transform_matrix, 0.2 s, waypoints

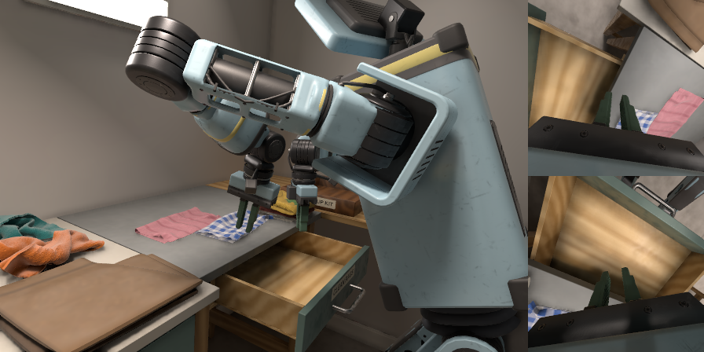R 299 -30 877, -6 2 -100, -69 72 5, 22. L 355 163 912, 21 0 -98, 94 26 20, 16. Base. Camera -122 792 1192, 55 -81 -19, -82 -57 7
right matrix: -0.721 -0.690 -0.059 0.299 -0.692 0.722 0.017 -0.030 0.030 0.053 -0.998 0.877; gripper: 0.022
left matrix: -0.251 0.945 0.211 0.355 0.966 0.257 -0.004 0.163 -0.058 0.203 -0.977 0.912; gripper: 0.016
base: 0.000 0.000 0.000

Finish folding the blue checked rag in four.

right matrix: -0.721 -0.690 -0.065 0.304 -0.692 0.722 0.017 -0.030 0.035 0.057 -0.998 0.876
left matrix: -0.251 0.946 0.205 0.360 0.966 0.257 -0.003 0.163 -0.056 0.198 -0.979 0.910
base: 0.031 0.000 0.000
